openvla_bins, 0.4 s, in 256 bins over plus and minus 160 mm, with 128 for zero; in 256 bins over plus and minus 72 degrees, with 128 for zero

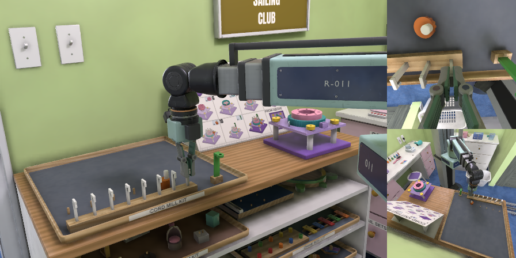R -15 102 921, 5 96 28, 86 -19 48, 4. Base. Camera 421, -5 -96 -28

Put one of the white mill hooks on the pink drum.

127 111 124 128 128 128 1 128 128 128
